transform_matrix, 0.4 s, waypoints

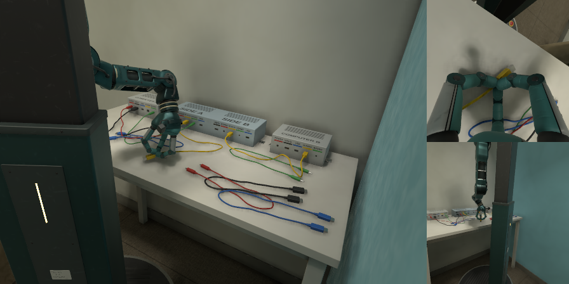R 160 -174 21, -16 34 -93, 61 77 19, 1, tips 0 -10 135, 5 3 132, -9 5 135. Base. Camera -635 -320 454, 90 -5 -43, -3 -100 5
matrix: -0.780 0.606 -0.155 0.160 0.532 0.774 0.343 -0.174 0.328 0.185 -0.926 0.021; gripper: 0.001; thumb: 0.000 -0.010 0.135; index: 0.005 0.003 0.132; middle: -0.009 0.005 0.135
base: 0.000 0.000 0.000

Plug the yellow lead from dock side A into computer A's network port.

matrix: -0.780 0.605 -0.156 0.160 0.531 0.774 0.345 -0.175 0.330 0.186 -0.926 0.043; gripper: 0.000; thumb: 0.000 0.000 0.129; index: -0.003 -0.002 0.126; middle: 0.004 -0.003 0.126
